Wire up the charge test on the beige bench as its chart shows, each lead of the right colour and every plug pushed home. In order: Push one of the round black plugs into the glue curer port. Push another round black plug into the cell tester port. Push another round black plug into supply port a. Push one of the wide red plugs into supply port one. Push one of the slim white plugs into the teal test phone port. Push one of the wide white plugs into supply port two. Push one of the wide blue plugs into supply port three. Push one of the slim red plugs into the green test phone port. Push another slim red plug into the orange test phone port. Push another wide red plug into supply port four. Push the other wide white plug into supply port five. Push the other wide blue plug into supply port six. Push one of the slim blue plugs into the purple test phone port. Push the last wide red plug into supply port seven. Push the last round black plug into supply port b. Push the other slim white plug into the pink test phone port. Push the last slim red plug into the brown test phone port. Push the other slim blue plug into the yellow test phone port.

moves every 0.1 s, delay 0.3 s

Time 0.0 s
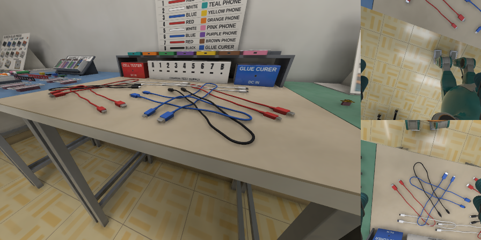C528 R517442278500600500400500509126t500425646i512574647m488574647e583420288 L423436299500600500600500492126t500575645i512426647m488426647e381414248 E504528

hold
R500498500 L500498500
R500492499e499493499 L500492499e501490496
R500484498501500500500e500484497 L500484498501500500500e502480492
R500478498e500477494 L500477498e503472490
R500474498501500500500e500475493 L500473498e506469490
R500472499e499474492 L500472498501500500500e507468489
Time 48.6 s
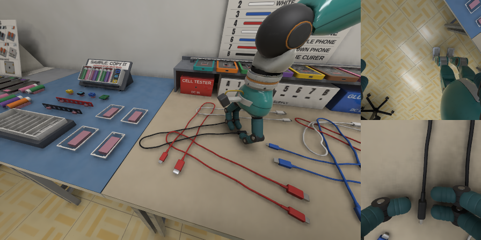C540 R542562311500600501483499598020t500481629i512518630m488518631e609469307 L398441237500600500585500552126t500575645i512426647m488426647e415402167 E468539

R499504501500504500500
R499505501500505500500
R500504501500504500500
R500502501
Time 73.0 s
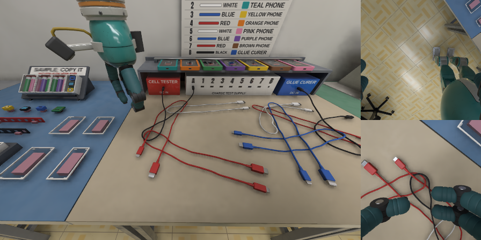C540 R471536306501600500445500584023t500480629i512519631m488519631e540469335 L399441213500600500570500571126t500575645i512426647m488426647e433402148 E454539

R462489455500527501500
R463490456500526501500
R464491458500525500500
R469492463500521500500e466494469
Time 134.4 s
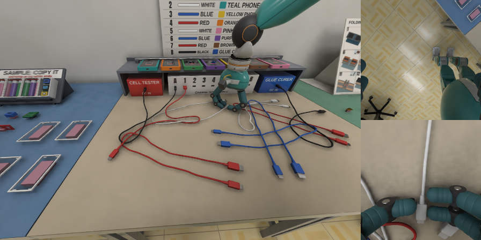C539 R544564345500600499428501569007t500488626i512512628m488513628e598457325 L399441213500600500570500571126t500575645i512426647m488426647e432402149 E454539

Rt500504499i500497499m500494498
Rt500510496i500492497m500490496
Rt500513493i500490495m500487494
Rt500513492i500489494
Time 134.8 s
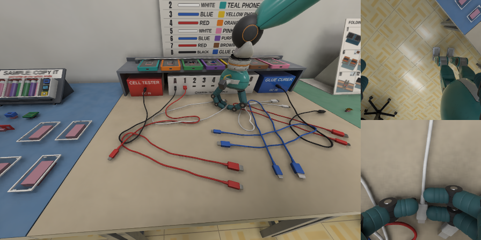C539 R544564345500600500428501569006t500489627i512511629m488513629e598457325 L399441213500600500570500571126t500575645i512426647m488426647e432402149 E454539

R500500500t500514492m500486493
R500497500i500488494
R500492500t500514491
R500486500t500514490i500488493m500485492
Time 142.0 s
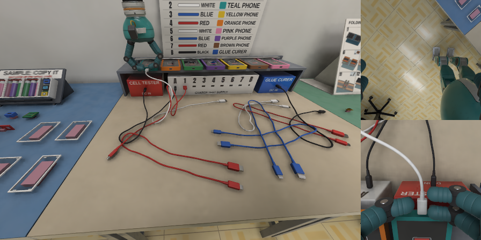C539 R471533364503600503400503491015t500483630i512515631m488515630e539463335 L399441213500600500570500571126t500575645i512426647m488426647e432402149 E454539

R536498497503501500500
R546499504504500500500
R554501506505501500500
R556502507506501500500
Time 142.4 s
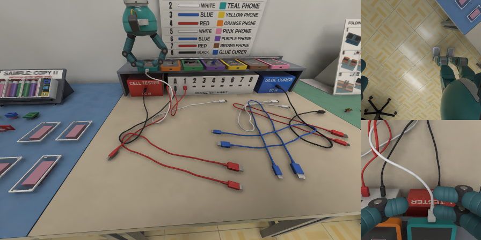C539 R476529356502600505400503491026t500478630i512521631m488521631e547460336 L399441213500600500570500571126t500575645i512426647m488426647e433402149 E454539

R556507506506501499500e550487491
R553512505505501499500
R550521505504501500500
R550529506505501500500
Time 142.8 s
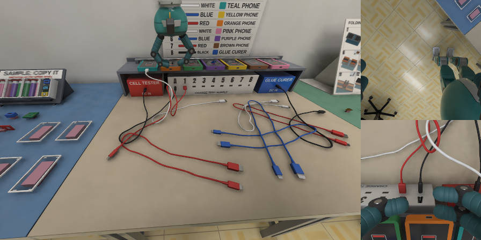C539 R498529358502599513400503493026t500478630i512521631m488521631e569456335 L399441213500600500570500571126t500575645i512426647m488426647e433402148 E454539

R549532506505501500500
R548533506505501500500
R546533509505500499500
R542532511504500499500
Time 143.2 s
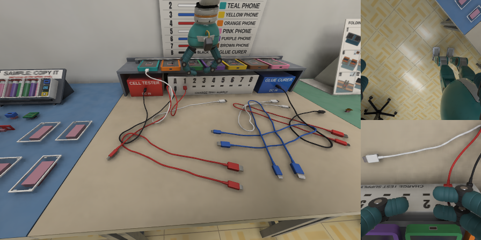C539 R521538360503598521400504494026t500478630i512521631m488521631e587453330 L399441213500600500570500571126t500575645i512426647m488426647e433402149 E454539

R532529510503501500500
R523527508503501500500
R512522504
R504516500
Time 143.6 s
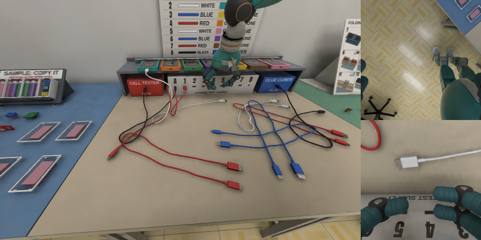C539 R541552364504596527400505495026t500478630i512521631m488521631e597453325 L399441213500600500570500571126t500575645i512426647m488426647e433402149 E454539

R500508496
R501502491
R501500487
R501500486
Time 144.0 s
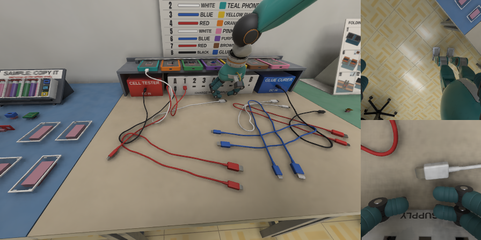C539 R547561365504595530400505496026t500478630i512521631m488521631e598457325 L399441213500600500570500571126t500575645i512426647m488426647e433402148 E454539

R501500488
R501498491
R500492495
R500484499499503500500m500499500
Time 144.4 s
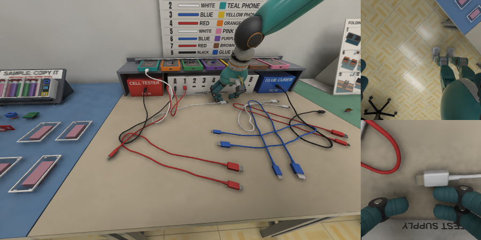C539 R548562361504595530400505496026t500478630i512521631m488521631e599456325 L399441213500600500570500571126t500575645i512426647m488426647e433402149 E454539

R499475498497512501500
R497470494496522501500
R497474492495528501500
R497482491494530502500
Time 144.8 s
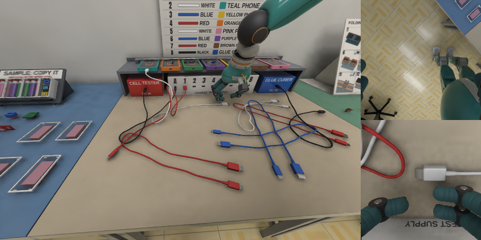C539 R548559358504596529400505498026t500478630i512521631m488521631e600454323 L399441213500600500570500571126t500575645i512426647m488426647e433402149 E454539

R497491490494533503500
R497496490495536504500
R497499491495539505500
R497500493496540507500e499498500
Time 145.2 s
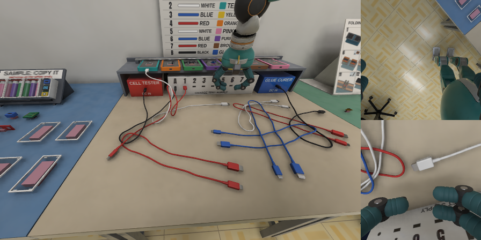C539 R547548355511598519407504535025t500478630i512521631m488520631e600451323 L399441213500600500570500571126t500575645i512426647m488426647e433402149 E454539

R498502495497540507500e500496499
R497503498498538507500
R497505501499533506500
R498507501499527505500
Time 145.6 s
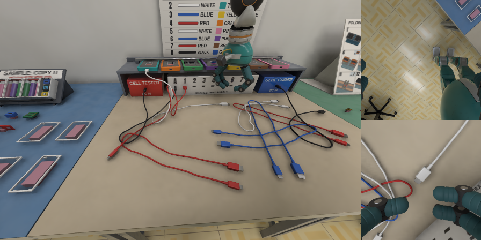C539 R546547351510599506441502581025t500478630i512521631m488520631e600450323 L399441213500600500570500571126t500575645i512426647m488426647e432402149 E454539

R498507501500519504500
R499505501500512503500
R500502501500506501500
R500500500500502500500
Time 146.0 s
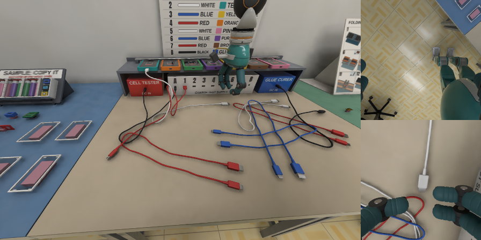C539 R544549350503600500487500599025t500478630i512521631m488520631e600450323 L399441213500600500570500571126t500575645i512426647m488426647e432402149 E454539

R500500500
hold
R500501500
R498508501500499500500
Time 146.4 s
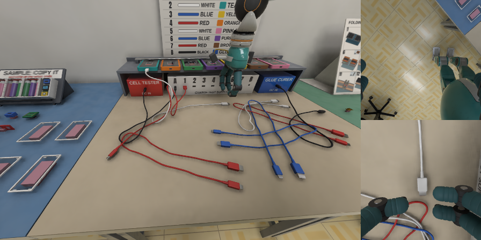C539 R544550350500600500499500600025t500478630i512521631m488520631e600450323 L399441213500600500570500571126t500575645i512426647m488426647e432402148 E454539

R495516501
R493524501500498500500
R493528502
R496524502500498501500
R499516501501499501500
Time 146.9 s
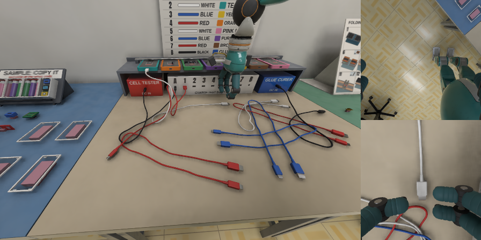C539 R543554351500600500498500600025t500478630i512521631m488520631e599452324 L399441213500600500570500571126t500575645i512426647m488426647e432402149 E454539

R500508500501500500500
hold
hold
hold
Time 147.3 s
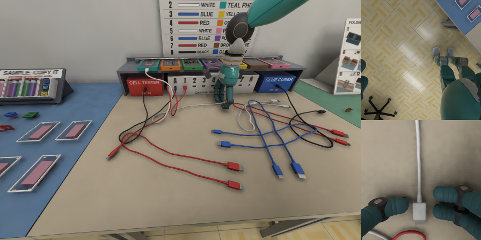C540 R541563351499600500495500600025t500478630i512521631m488520631e595458327 L399441213500600500570500571126t500575645i512426647m488426647e432402148 E454539

Rt500504500i500496500m500496500
Rt500505500i500495500
hold
Rt500505497i500496498m500496498
Rt500510494i500492496m500491496
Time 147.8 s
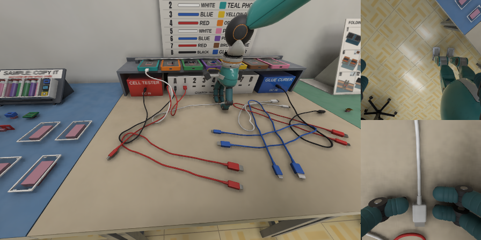C539 R541564352500600501496499600024t500479629i512520630m488520631e595459327 L399441213500600500570500571126t500575645i512426647m488426647e432402149 E454539

Rt500511493i500490495m500490495
Rt500506498i500494498m500493498
Rt500510496i500494498m500490497
Rt500513494i500492497m500487495
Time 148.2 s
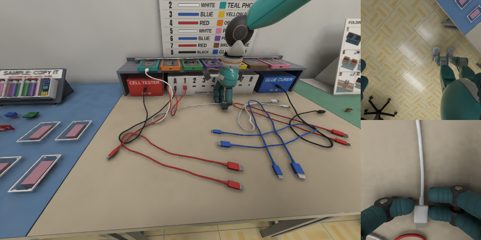C539 R541564351500600500496500600012t500485627i512514629m488514629e595459327 L399441213500600500570500571126t500575645i512426647m488426647e432402149 E454539

R500500500t500514492i500491495m500486493
Rt500514491i500490495m500485493
R500499500t500514491
R500495500m500484493
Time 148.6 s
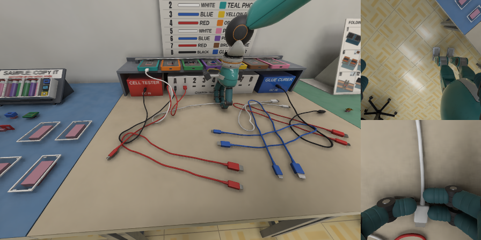C539 R541564351500600500496500600008t500487628i512510628m488514630e595459327 L399441213500600500570500571126t500575645i512426647m488426647e432402149 E454539

R500489500t500515491i500490495m500484492
R500483500
R500480500
R500480500
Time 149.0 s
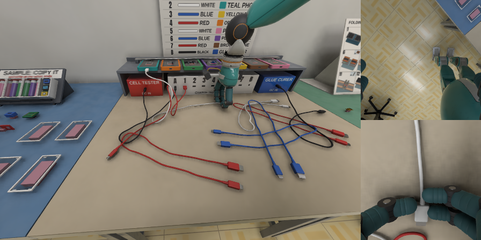C539 R541563351500600500496500600008t500487628i512509628m488514631e595458327 L399441213500600500570500571126t500575645i512426647m488426647e432402149 E454539

R500483500t500516489i500489494m500483491
R500488499
R500492500t500515491i500490495m500484492
Rt500511493i500493496m500487493
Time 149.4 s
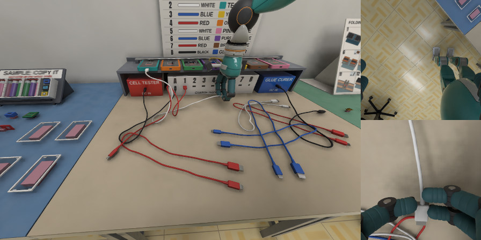C539 R541555351500600501496499600007t500487629i512509629m488514631e598454325 L399441213500600500570500571126t500575645i512426647m488426647e432402148 E454539

Rt500512493
hold
hold
R499493500500499500500
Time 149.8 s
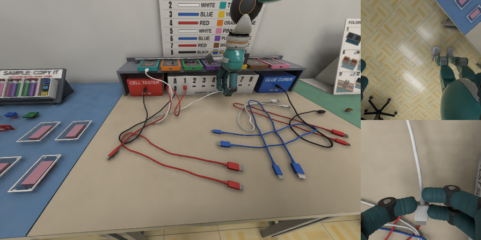C539 R541551351500600500496500600007t500487629i512509629m488514631e599452324 L399441213500600500570500571126t500575645i512426647m488426647e432402149 E454539

R498486500500497500500
R495485498500490500500
R492489496500482499500
R487491496500473498500
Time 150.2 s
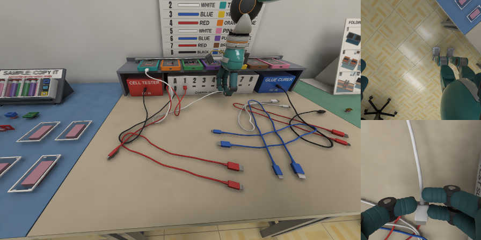C539 R541550351500600500495500600007t500487629i512509629m488514631e599452324 L399441213500600500570500571126t500575645i512426647m488426647e432402148 E454539

R483491496500466498500
R481492497500463498500e488501507
R480492497501461498500t500513492i500492496m500486493e487500507
R481491498502460498500t500514491i500491495m500485492
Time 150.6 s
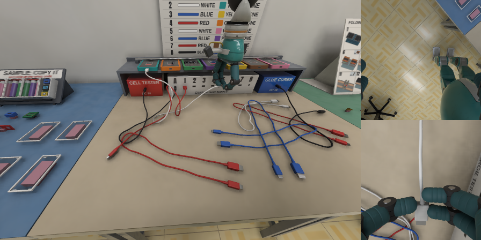C539 R537545350501600501470500595007t500487629i512509629m488514631e598451324 L399441213500600500570500571126t500575645i512426647m488426647e432402149 E454539

R482492498501460498500t500516490i500489494m500483491
R481492498501461499500t500516489
R481492499502463500500
R484493498502468500500i500489493m500482490
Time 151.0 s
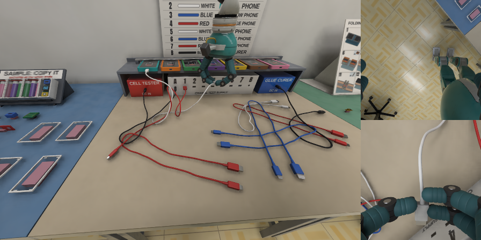C539 R529541349503600504422500563007t500487629i512509629m488514632e593452327 L399441213500600500570500571126t500575645i512426647m488426647e433402149 E454539

R487495499502473500500
R490500503501478500500t500515490i500490494m500483491
R492508507501483500500t500512493i500492496m500486493
R494519514500490500500
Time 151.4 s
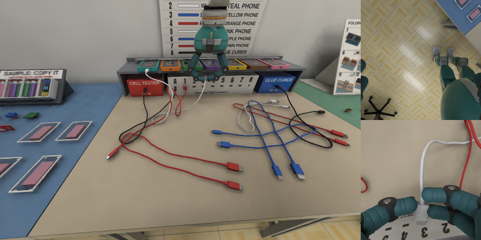C539 R521538348501600507401500513007t500487629i512509630m488514632e589453329 L399441213500600500570500571126t500575645i512426647m488426647e433402149 E454539

R496527519500495500500t500512492
R498528520e488512506
R499526518501499500500t500513491i500492495e489510505
R499520514t500513492
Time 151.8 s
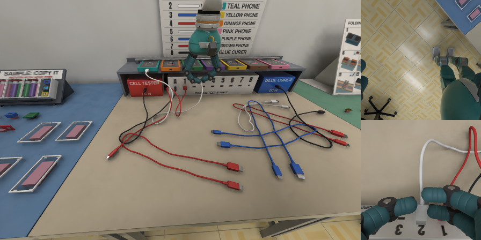C539 R517541352499600508401500487007t500487630i512509630m488514632e586456331 L399441213500600500570500571126t500575645i512426647m488426647e433402149 E454539

R499513510
R500507504
R500502501
hold
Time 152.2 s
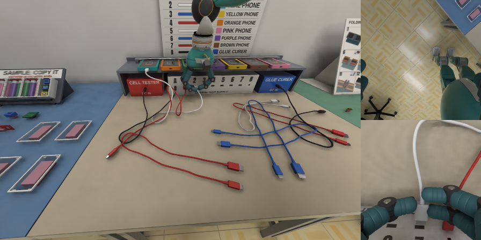C540 R517552359499600509401501484007t500487630i512509630m488514632e581460333 L399441213500600500570500571126t500575645i512426647m488426647e432402148 E454539

hold
R500500504
R500500507501501501500
R500501505
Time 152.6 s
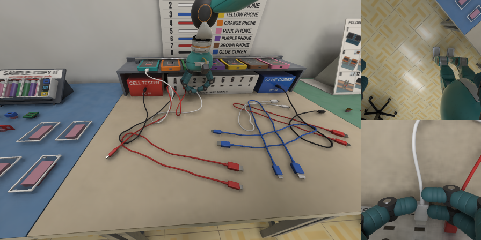C539 R517554361499600509401501485007t500487630i512509630m488514632e581462333 L399441213500600500570500571126t500575645i512426647m488426647e432402149 E454539

hold
R500500500
hold
hold
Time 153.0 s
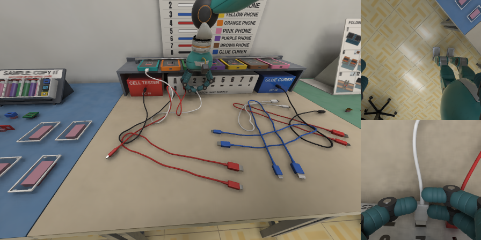C539 R517554363499599510401500485007t500487630i512509630m488514632e581462333 L399441213500600500570500571126t500575645i512426647m488426647e432402148 E454539

R500500501
R500500502500500499500
R500501503
R500502504
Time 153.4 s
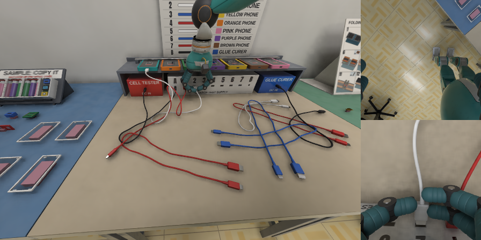C539 R517554363499599510401500485007t500487630i512509630m488514632e581462333 L399441213500600500570500571126t500575645i512426647m488426647e432402149 E454539

R500501504
R500501504t500515490i500490494m500484491
R499501505t500516489i500489493m500483490
R499501507t500517488m500482490
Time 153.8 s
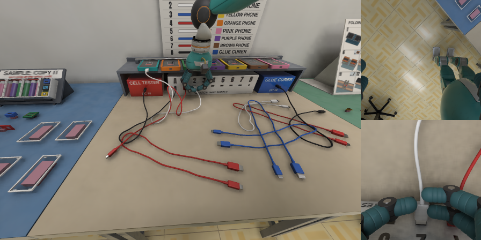C539 R517554364499600510401501485007t500487630i512509630m488514632e580462334 L399441213500600500570500571126t500575645i512426647m488426647e432402149 E454539

R499500508
R500500509
R500500510
R499501510
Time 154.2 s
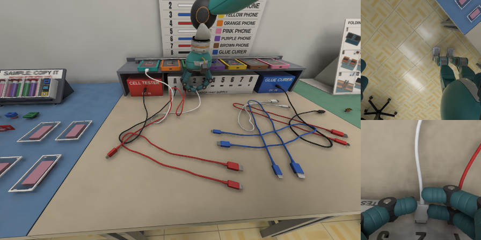C539 R517554365499600510401501485007t500487630i512509630m488514632e579463334 L399441213500600500570500571126t500575645i512426647m488426647e432402149 E454539

hold
R500500508501500500500
hold
hold
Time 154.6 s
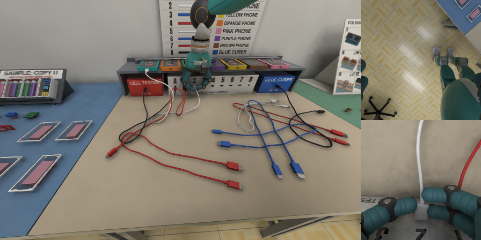C539 R516554366499600509401501485007t500487630i512509630m488514632e579463334 L399441213500600500570500571126t500575645i512426647m488426647e432402149 E454539

hold
R500500504m500483490
R500499501500500500500t500512492i500493496m500487493
R500499500t500502497i500502499m500497496
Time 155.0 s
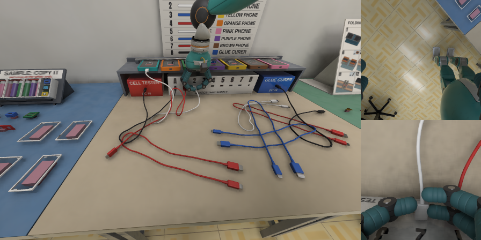C539 R517554366499600510401501485007t500487630i512509630m488514632e579463334 L399441213500600500570500571126t500575645i512426647m488426647e432402149 E454539

R500498500t500495500i500508501m500503499
R500492499t500493500i500509501m500504499
R500484496t500495500m500502499
R501475487t500494500i500506500m500505499
